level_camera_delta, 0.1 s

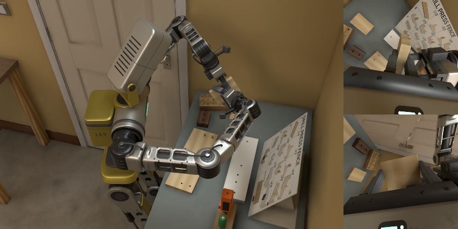R 148 1094 1136, -47 39 79, -51 -85 12, 82. L 176 1061 1160, 50 85 -12, 20 -25 -95, 18. Base. Camera 1445, -4 73 69, 100 5 0

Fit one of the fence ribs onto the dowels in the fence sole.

R500500500500501500522 L500500500500500500482 B500500500
